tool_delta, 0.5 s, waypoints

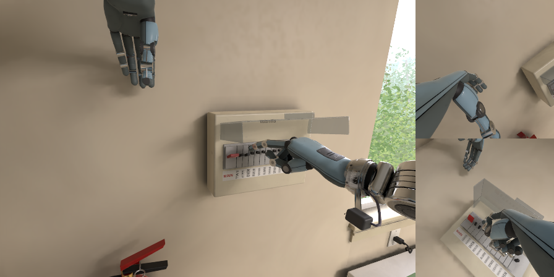R 165 183 445, -28 79 55, -45 -61 65, 0, tips 34 119 85, 32 167 127, 6 62 69, -9 58 63, -21 57 57. L -121 -27 403, 0 100 0, 29 0 -96, 108, tips 16 -23 126, 25 -155 127, 7 -155 127, -11 -156 122, -28 -156 103. Camera 1643, 0 23 97, 100 0 0

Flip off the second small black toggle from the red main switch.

R499504520500500500500t500500500i500501500m500500501r500500500l501500500 L500501500
